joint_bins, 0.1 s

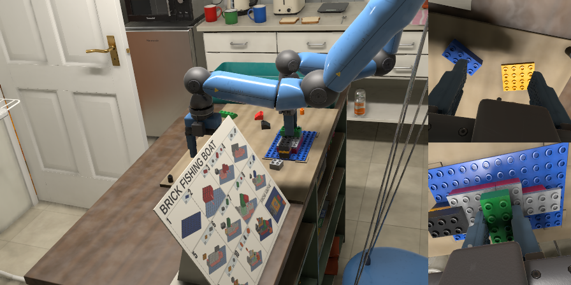R joints -31 5 102 0 -107 38, 407 -20 933, 0 0 -100, -13 -99 0, 31. L joints 0 31 70 0 -102 83, 619 215 971, 0 0 -100, 99 -13 0, 78. Torso joints 793. Base. Camera 228 1400 1657, 26 -85 -46, -96 -24 -11

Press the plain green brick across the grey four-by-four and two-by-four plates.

128 128 127 128 129 128 0 128 128 128 128 128 128 211 128 128 128 128
